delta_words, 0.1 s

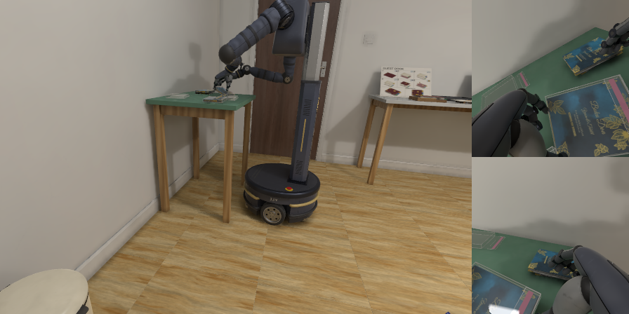R -98 107 1879, -44 80 -40, -88 -31 35, 80, tips 17 -2 124, 21 93 126, 4 93 125, -12 94 121, -28 94 108. L -96 120 1715, 2 98 20, 98 3 -22, 46, tips 15 -6 124, 13 -90 125, 6 -44 74, -10 -40 66, -21 -39 60. Base. Camera 956, 1 34 94, 100 -4 0

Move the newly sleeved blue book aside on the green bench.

R left 11 up 2 near 57 tipnear 1 ccw 1 close 17t510509501i500500500m500500500r500500500l500502500 L left 1 up 1 near 47 tipaway 0 close 16t500499500i506511501m500500500l500500500 B500500500
